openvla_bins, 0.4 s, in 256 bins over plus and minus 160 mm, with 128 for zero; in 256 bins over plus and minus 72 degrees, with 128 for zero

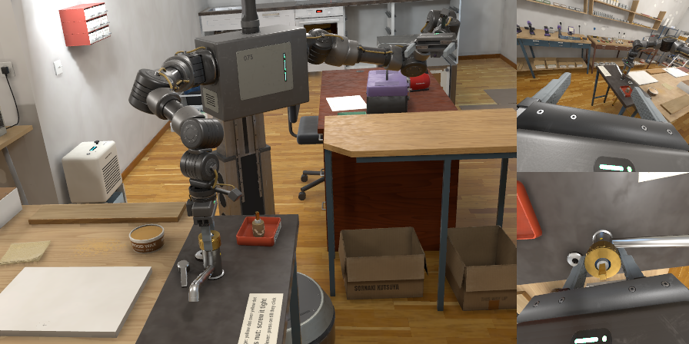R -126 175 1452, 8 92 38, -4 38 -92, 55. L 516 -366 1728, -53 50 -68, -82 -11 56, 110. Base. Camera 800, -8 -92 -37

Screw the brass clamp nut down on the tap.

128 128 128 135 204 159 105 128 128 128 128 128 128 255 128 128 128
